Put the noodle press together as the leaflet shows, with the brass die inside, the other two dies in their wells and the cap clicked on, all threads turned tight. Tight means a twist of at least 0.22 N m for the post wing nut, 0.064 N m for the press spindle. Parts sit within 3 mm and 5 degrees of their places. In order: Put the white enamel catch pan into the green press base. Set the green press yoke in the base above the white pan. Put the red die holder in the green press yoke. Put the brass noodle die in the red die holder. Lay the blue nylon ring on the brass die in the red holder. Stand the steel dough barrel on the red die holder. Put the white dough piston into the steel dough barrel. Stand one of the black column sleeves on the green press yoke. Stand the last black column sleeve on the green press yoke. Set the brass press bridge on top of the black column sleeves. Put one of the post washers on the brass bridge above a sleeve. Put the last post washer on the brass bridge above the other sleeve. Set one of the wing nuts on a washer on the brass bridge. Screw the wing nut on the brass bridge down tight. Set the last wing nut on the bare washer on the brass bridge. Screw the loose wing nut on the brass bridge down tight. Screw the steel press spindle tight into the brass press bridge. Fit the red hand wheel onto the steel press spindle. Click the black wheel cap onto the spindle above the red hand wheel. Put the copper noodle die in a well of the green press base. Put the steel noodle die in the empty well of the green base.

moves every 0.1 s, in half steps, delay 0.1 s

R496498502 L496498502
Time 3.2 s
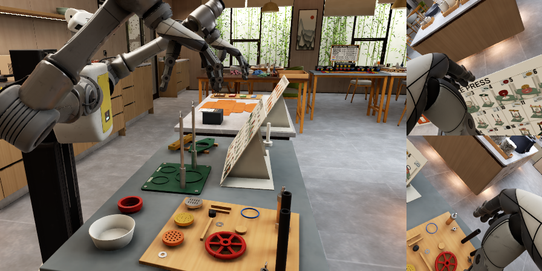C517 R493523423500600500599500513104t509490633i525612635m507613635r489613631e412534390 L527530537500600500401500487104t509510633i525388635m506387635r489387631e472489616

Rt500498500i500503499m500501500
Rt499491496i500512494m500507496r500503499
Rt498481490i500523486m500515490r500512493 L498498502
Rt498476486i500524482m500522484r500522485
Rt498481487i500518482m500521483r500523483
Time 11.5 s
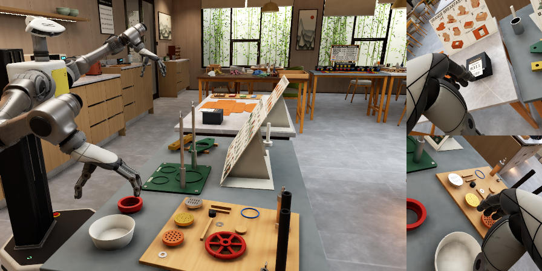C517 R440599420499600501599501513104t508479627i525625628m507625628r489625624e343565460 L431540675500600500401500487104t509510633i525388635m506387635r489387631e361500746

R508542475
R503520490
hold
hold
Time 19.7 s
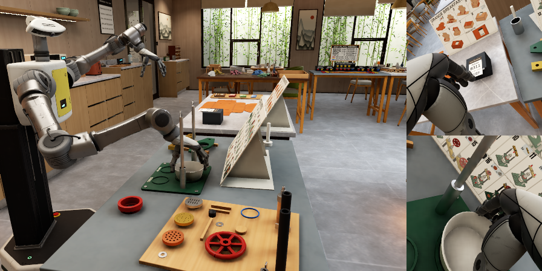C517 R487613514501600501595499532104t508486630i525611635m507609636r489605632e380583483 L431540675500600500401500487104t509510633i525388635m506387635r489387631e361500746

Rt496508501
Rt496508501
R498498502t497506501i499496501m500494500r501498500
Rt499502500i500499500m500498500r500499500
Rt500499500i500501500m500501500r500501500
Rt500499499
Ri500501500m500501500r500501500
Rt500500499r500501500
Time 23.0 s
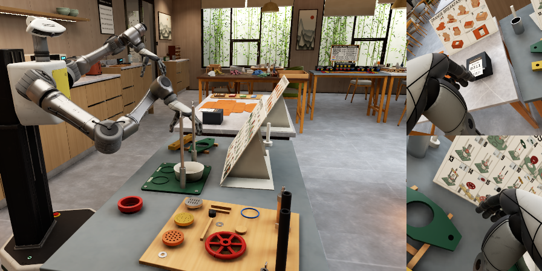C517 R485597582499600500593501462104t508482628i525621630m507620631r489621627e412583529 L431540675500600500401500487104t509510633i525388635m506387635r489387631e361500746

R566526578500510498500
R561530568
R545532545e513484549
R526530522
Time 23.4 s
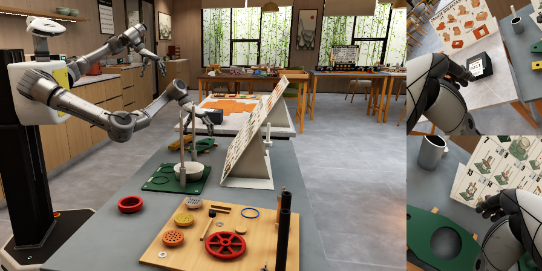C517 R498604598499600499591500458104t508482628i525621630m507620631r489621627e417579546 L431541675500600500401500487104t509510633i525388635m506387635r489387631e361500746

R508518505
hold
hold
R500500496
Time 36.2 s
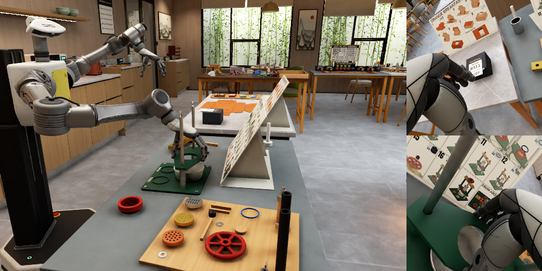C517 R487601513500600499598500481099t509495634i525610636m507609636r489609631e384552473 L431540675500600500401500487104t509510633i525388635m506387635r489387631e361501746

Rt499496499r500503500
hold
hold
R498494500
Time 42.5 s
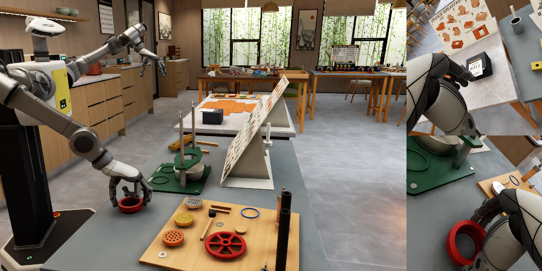C517 R443617457500600500599500513072t511507633i526596635m507595636r489543572e346517459 L431540675500600500401500487104t509510633i525388635m506387635r489387631e361501746

Rt501517499i500495500m500495499r500500497
Rt501520499i499491500m500492499
Rt501518499m500491499r500500497
Rt501518499i499489500m500489499r500500497
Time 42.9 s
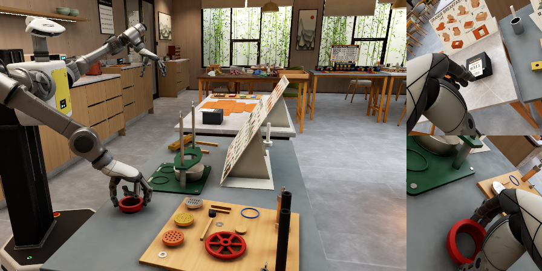C517 R443617457500600500599500513069t512510634i526596635m507596635r489543568e346517459 L431540675500600500401500487104t509510633i525388635m506387635r489387631e361501746

Rt501518499r500500497
Rt501518499m500490499r500500497
Rt501519498r500501497
R498494500t501519498r500501497
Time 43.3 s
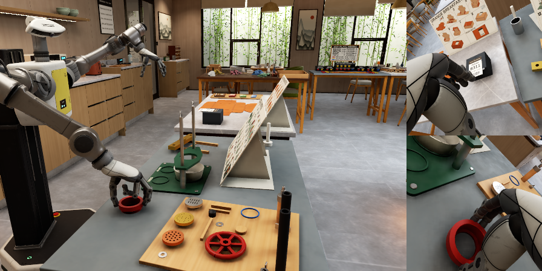C517 R443617457500600500599500513069t512510634i526595635m507595635r489544564e346517459 L431540675500600500401500487104t509510633i525388635m506387635r489387631e361501746

R498482502t501519498r500501497
R499468510t501519498
R502456532t501519498r500501498
R508452556t501519498
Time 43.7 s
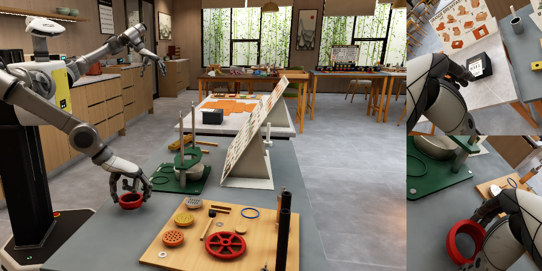C517 R444610461500600500599500513069t512510634i526595635m507595635r489545561e345513460 L431540675500600500401500487104t509510633i525388635m506387635r489387631e361501746

R513448573t501519498r500502499
R516448583t501519498
R516448587t501519498
R520448589502502498500t501519498
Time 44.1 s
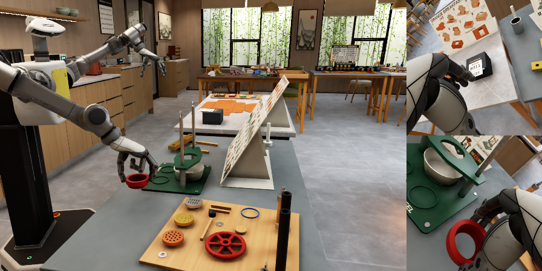C517 R448599479500600500599500513069t512510634i526595635m507595635r489547560e344510461 L431540675500600500401500487104t509510633i525388635m506387635r489387631e361501746

R522448587502504500500t501519498
R528448584500504500500t501519498
R534450584t501519498
R542454581502502500500t501519498
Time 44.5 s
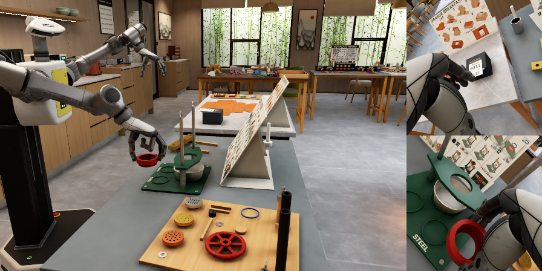C517 R455588497500600500599500510069t512510634i526595635m507595635r489547560e349516460 L431540675500600500401500487104t509510633i525388635m506387635r489387631e361501746

R555462574502504500500t501519498e570574503
R569472565t501519498
R582484552500502498500t501519498
R589500536t501519498
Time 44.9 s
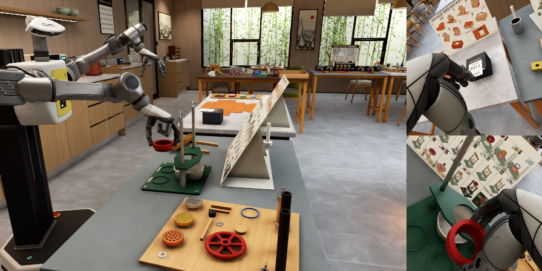C517 R469584508500600501600500508069t512510634i526595635m507595635r489547560e365533463 L431540675500600500401500487104t509510633i525388635m506387635r489387631e361500746

R586512522498502498500t501519498
R577518513498502498500t501519498
R550524505500502498500t501519498
R522524498t501519498
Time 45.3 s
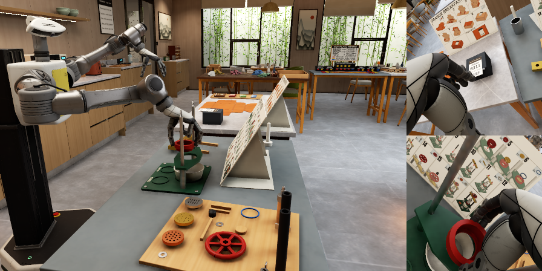C517 R485588512499600501600501507069t512510634i526595635m507595635r489547560e380544470 L431540675500600500401500487104t509510633i525388635m506387635r489387631e361500746

R504514498t501519498
R498504498t501519498
Rt501519498
Rt501519498
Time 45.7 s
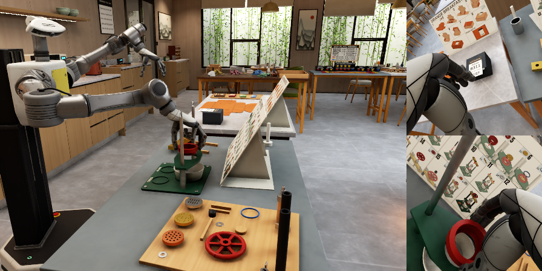C517 R486590512500600500600500507069t512510634i526595635m507595635r489547560e380545470 L431540675500600500401500487104t509510633i525388635m506387635r489387631e361500746

Rt501519498
Rt501519498
Rt501519498
Rt501519498
R498498500t501519498
Rt501519498
Rt501519498
R498496500t501519498
R498500500t501519498
R498506500t501519498
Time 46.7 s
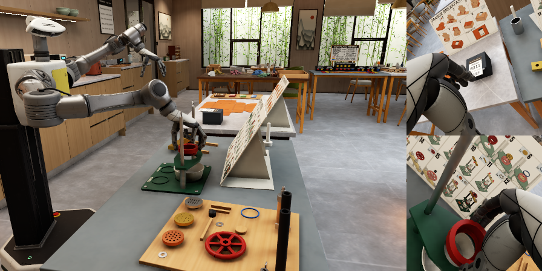C517 R486591511500600500600500506069t512510634i526595635m507595635r489547560e380545470 L431540675500600500401500487104t509510633i525388635m506387635r489387631e361500746

R498512500498500498500t501519498
R498514500t501519498
R496516502t501519498
R498516502t501519498
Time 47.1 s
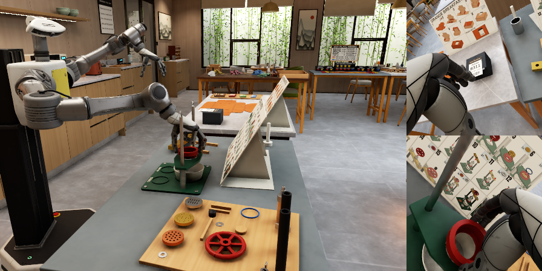C517 R486594511501600499600499506069t512510634i526595635m507595635r489547560e380547470 L431540675500600500401500487104t509510633i525388635m506387635r489387631e361500746

R498512502t501519498
Rt501519498
Rt501519498m501491499
Rt501519498i498490500
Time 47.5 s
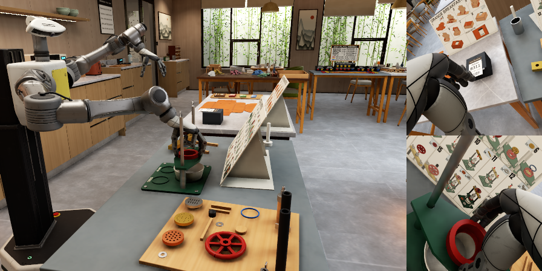C517 R486596511501600499600499506069t512510634i525595635m507595635r489547560e380548470 L431540675500600500401500487104t509510633i525388635m506387635r489387631e361500746

Rt501519498
Rt501519498
Rt501519498
Rt501519498
Rt501519498
Rt501519498
Rt501519498
Rt501519498
R498498502t501514499i499492500m500493500
Rt500505500i500497500m500498500
Rt500499500i500501500m500501500
hold
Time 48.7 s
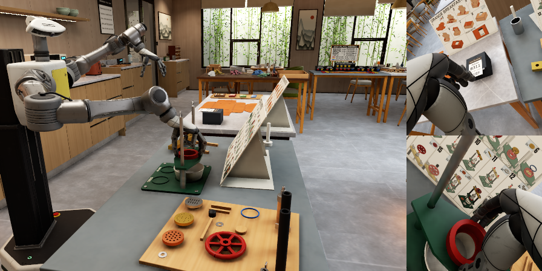C517 R486596511501600499600499506071t512509634i526595635m507595635r489547560e380548470 L431540675500600500401500487104t509510633i525388635m506387635r489387631e361500746

Ri500501500m500501500
Rt500499500i500501500m500501500
Rt500497500i500503500m500503500
Rt499492500i500506500m500506500r500499503
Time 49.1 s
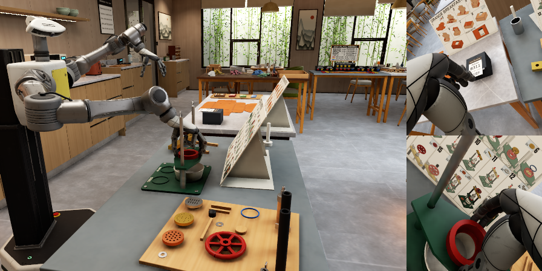C517 R486596511501600499600499507074t512507634i526597635m507597635r489547560e380548470 L431540675500600500401500487104t509510633i525388635m506387635r489387631e361500746

Rr500499505
Ri500502500m500502500r500499506
R498494500t500499500i500499500r500499506
R496478500i500499500r500499505
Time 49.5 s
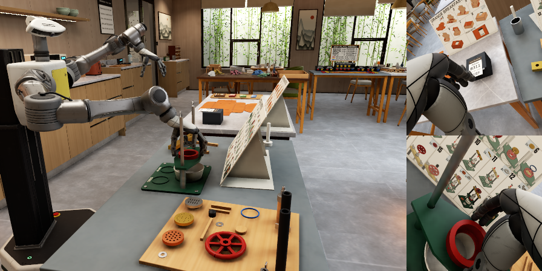C517 R486596511501600499600499507086t510500634i526602635m507602635r489545566e380548470 L431540675500600500401500487104t509510633i525388635m506387635r489387631e361500746

R488462501r500498504
R460454497500502500500
R431454491500504500500t500502500i500498500m500498500e450450469
R409460482500504500500t501506500i500495500m500495500e427436461
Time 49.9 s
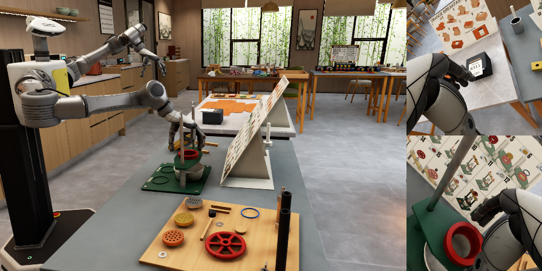C517 R479588510501600499600499505085t510501634i526601635m507602635r489543571e374541466 L431540675500600500401500487104t509510633i525388635m506387635r489387631e361500746

R398468473502504500500i500495500e415424466
R399480461502504502500t501505500i500495500m500495500
R406490450500506502500t500504500i500498500m500498500
R429504435500506502500t501515500i499492500m499493499r500500498
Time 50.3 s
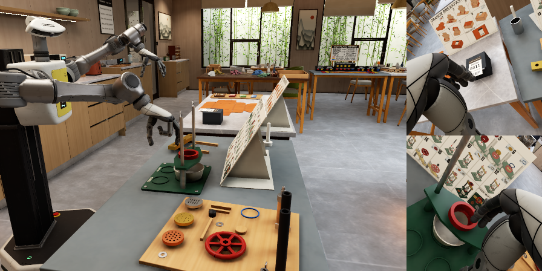C517 R458583502502600499600498501072t511507634i526595635m507596635r489543571e353521460 L431540675500600500401500487104t509510633i525388635m506387635r489387631e361501746

R454520417502506502500t500501500i500498500m500498500r500500501
R483532405502506502500r500500501
R507538403500506500500
R527540404500506500500
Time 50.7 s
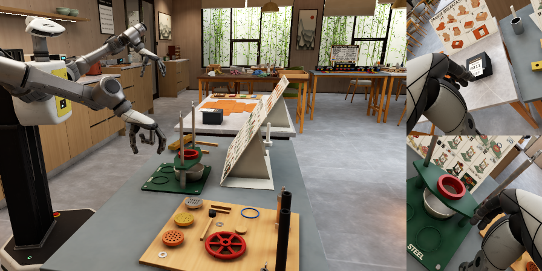C517 R453588486501600500600499498067t512510634i525593635m507593635r489543571e346512461 L431540675500600500401500487104t509510633i525388635m506387635r489387631e361501746

R538536405498506500500
R546530409498506500500
R550524410498506498500
R554518412498506498500
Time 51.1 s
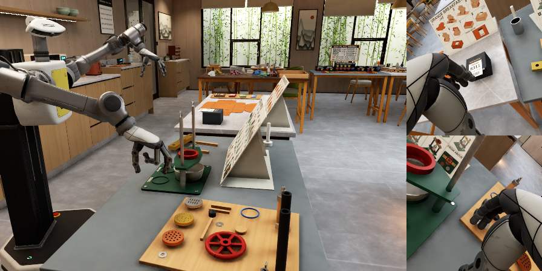C517 R462596465501600500600499494069t512508634i526593635m507594635r489543571e352524459 L431540675500600500401500487104t509510633i525388635m506387635r489387631e361501746

R558514412498506498500
R562510411498506498500
R564506413498506498500
R562504417e593558538
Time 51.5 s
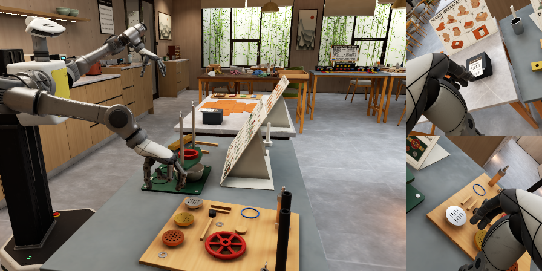C517 R477600443501600501599499489069t512508634i526593635m507594635r489543571e365539462 L431540675500600500401500487104t509510633i525388635m506387635r489387631e361501746

R557504426496504498500
R539508451
R520512477
R507506491
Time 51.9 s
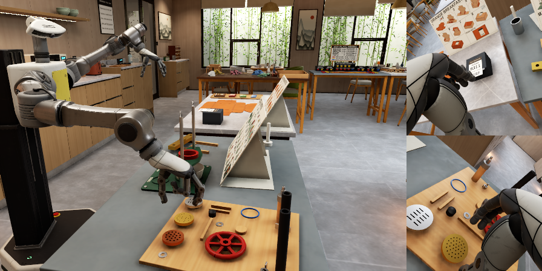C517 R485603431502600500599498488069t512508634i526593635m507594635r489543571e380546470 L431540675500600500401500487104t509510633i525388635m506387635r489387631e361501746

hold
hold
R498498502500500500500
hold
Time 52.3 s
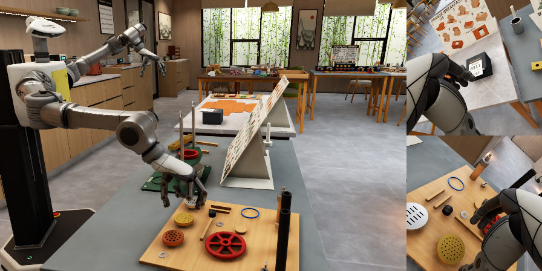C517 R486603430502600499599498487069t512508634i526593635m507594635r489543571e381547471 L431540675500600500401500487104t509510633i525388635m506387635r489387631e361501746

hold
R499516510
R499538518
R499548518500502500500
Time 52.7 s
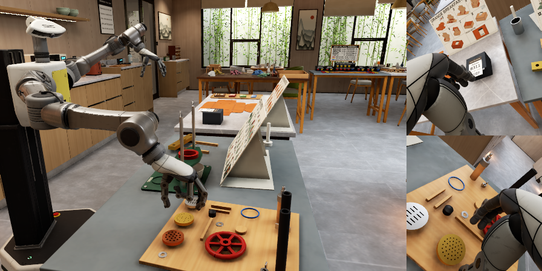C517 R487606432502600500599498487069t512508634i526593635m507594635r489543571e381549471 L431540675500600500401500487104t509510633i525388635m506387635r489387631e361501746

R499544514
R497532508
R496520504
R496508502
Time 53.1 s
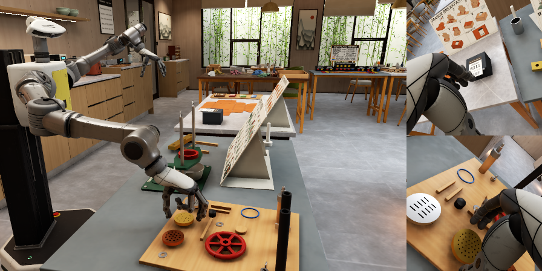C517 R487615434502600500599498487069t512508634i526593635m507594635r489543571e381553472 L431540675500600500401500487104t509510633i525388635m506387635r489387631e361501746

hold
hold
R498496502t500502500i500498500m500498500
Rt501506500i500495500m500495500
Ri500495500
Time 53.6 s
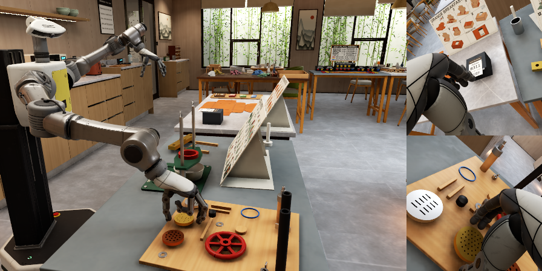C517 R487616434502600500599498487067t512509634i526592635m507593635r489543571e381553472 L431540675500600500401500487104t509510633i525388635m506387635r489387631e361501746

Rt501505500i500495500m500495500
Rt501504500i500495500m500495500
Rt501504500i500495500m500495500
Rt501504500i500495500m500495500
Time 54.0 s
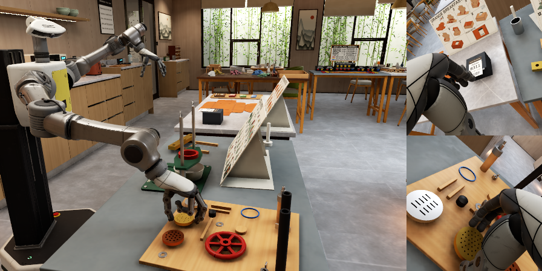C517 R487616434502600500599498487054t513516634i526585635m507586635r489543571e381553472 L431540675500600500401500487104t509510633i525388635m506387635r489387631e361501746

Rt500499500i500495500m500495500
Rt500501500i500499500m500499500
Rt500507500i500499500m500498499r500500499
Rt501513499i499497500m500497499r500500497
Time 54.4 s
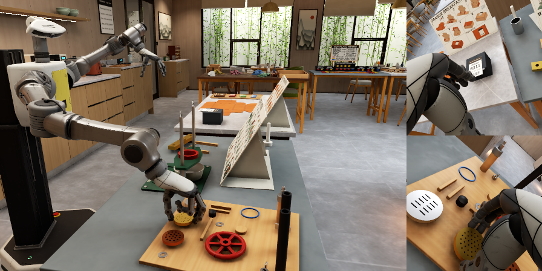C517 R487616434502600500599498487052t513515634i526582635m507583636r489543571e381553472 L431540675500600500401500487104t509510633i525388635m506387635r489387631e361501746

Rt501513499m500496499
Rt501512498i499493499m500493498r500500497
Rt501512499r500500497
Rt501512499r500500497
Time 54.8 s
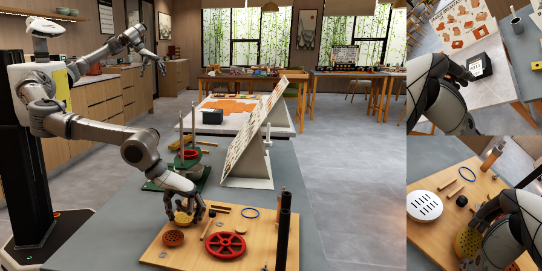C517 R487616434502600500599498487049t513518634i525583636m507583635r489543568e381553472 L431540675500600500401500487104t509510633i525388635m506387635r489387631e361501746

Rt501512498r500500497
Rt501512498r500501497
R496494502t501512498m499494499r500501497
R492480505t501512498r500501497
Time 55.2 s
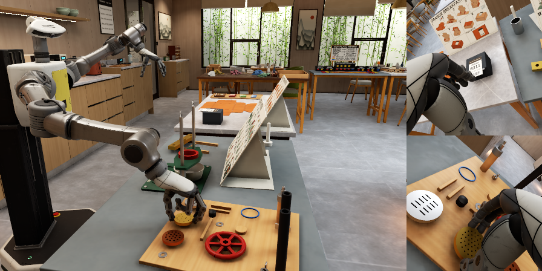C517 R487616434502600500599498487049t513517634i525582635m507583635r489544564e381553472 L431540675500600500401500487104t509510633i525388635m506387635r489387631e361501746

R487464511t501512498m500494499r500501498
R468450528500498500500t500512498
R447444546500496500500t500512499r500502499
R434442559500494500500t500512499
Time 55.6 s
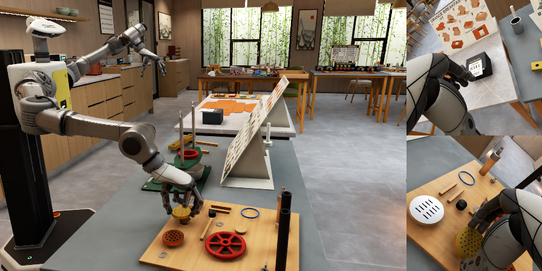C517 R481607439502600499599498488049t513517634i525582635m507583635r489546561e370545465 L431540674500600500401500487104t509510633i525388635m506387635r489387631e361501746

R433444569502492500500t500512499
R435446575502492500500t500513498
R437450579502490500500t500513498
R440452582502490502500t500513498
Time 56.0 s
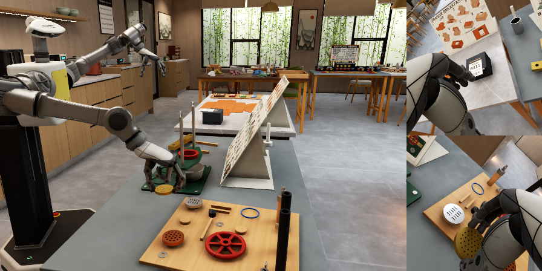C517 R467597454503600498600497494049t513517634i525582635m507583635r489547560e354527460 L431540675500600500401500487104t509510633i525388635m506387635r489387631e361501746

R444452584502490502500t500512498
R452454590502490502500t500512498
R460458595502492502500t500512498
R473462600502492500500t500513498
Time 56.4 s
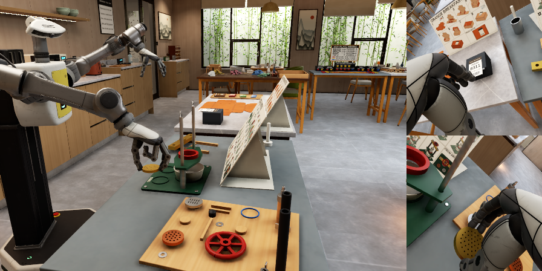C517 R458589471502600499600498500049t513517634i525582635m507583635r489547560e346513461 L431540675500600500401500487104t509510633i525388635m506387635r489387631e361501746

R483466603502492500500t500512498
R499472604502492500500t500512498
R517478605502494500500t500512498
R541486595502496502500t500512499e568584495
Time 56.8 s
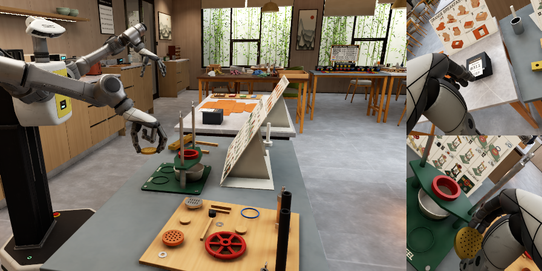C517 R456583493502600499600498505049t513517634i525582635m507583635r489547560e349517461 L431540675500600500401500487104t509510633i525388635m506387635r489387631e361501746

R562492582t500512499
R581502565t500513499
R590510548t500513498
R590516532t500513498
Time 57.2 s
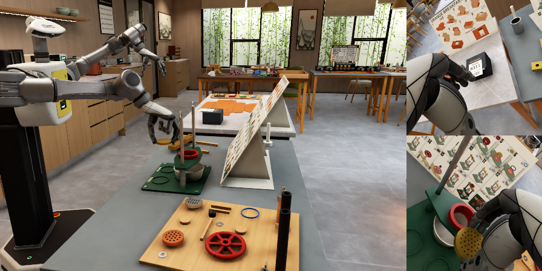C517 R471583508501600500600499506049t513517634i525582635m507583635r489547560e369537464 L431540675500600500401500487104t509510633i525388635m506387635r489387631e361501746

R583522518t500513498
R555526508t500512498
R526526502t500512498
R508516497t500512498
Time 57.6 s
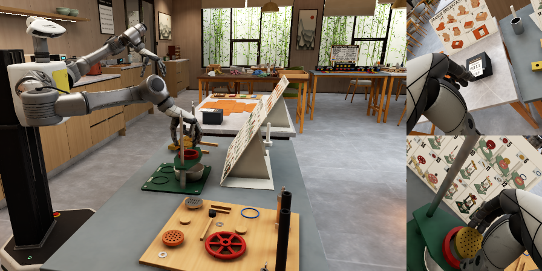C517 R486588512500600500600500506049t513517634i525582635m507583635r489547560e381546471 L431540675500600500401500487104t509510633i525388635m506387635r489387631e361501746

Rt500513498
Rt500513498
R496496500500500498500t499512498
Rt499512498
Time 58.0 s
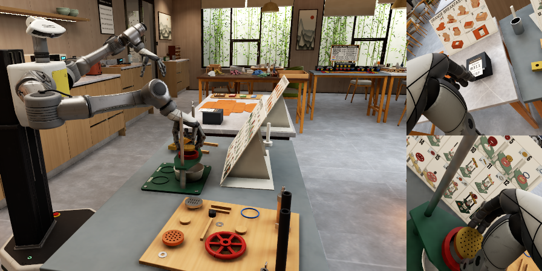C517 R487590512501600500600499506049t513517634i525582635m507583635r489547560e381546471 L431540675500600500401500487104t509510633i525388635m506387635r489387631e361501746

R498498500t499512498
R498502500500500498500t499513498
R498508500t499513498
R498510500t499513498
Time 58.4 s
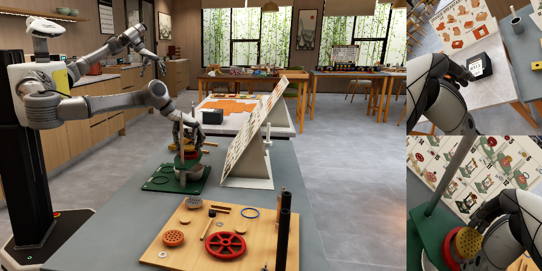C517 R487591512502600500600498506049t513517634i525582635m507583635r489547560e380547470 L431540675500600500401500487104t509510633i525388635m506387635r489387631e361501746

R498510500t499512498
Rt499512498
Rt499513498
R498498502t499512498
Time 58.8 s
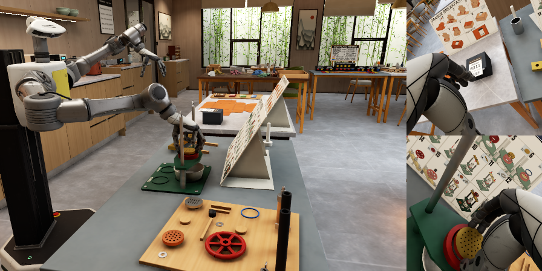C517 R487593512502600500600498506049t513517634i525582635m507583635r489547560e380548470 L431540675500600500401500487104t509510633i525388635m506387635r489387631e361501746

Rt499513498
Rt499512498
Rt499512498
Rt499506500i500497500m500497500
Rt500501500i500501500m500500501
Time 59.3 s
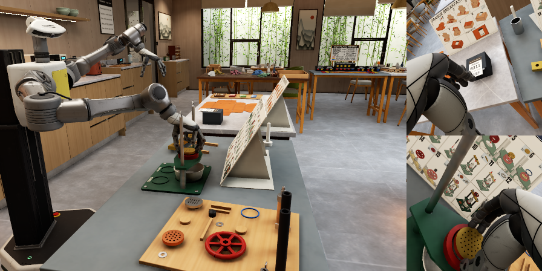C517 R487593512502600500600498506049t513517634i525582635m507583635r489547560e380548470 L431540675500600500401500487104t509510633i525388635m506387635r489387631e361501746

Rt500499500m500501500
Ri500501500
Rt500499500i500501500m500502500
Rt500497500i500504500m500504500r500499503
